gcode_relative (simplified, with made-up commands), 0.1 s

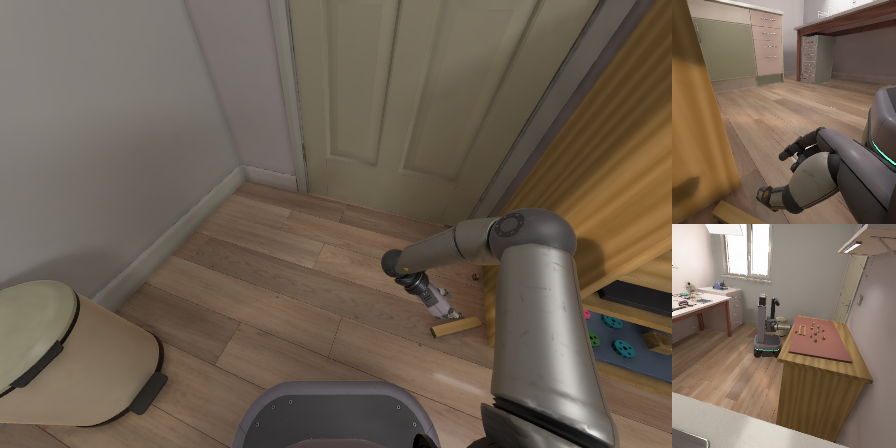R 384 -308 244, 17 -75 -64, -97 -22 0, 25, tips 13 13 105, 13 65 106, 6 36 62, -8 33 56. Base. Head 0 48. Camera 129 -1 844, 67 0 -74, 0 -100 0

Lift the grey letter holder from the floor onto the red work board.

G91 G1 X0.1 Y-0.2 Z-8.3
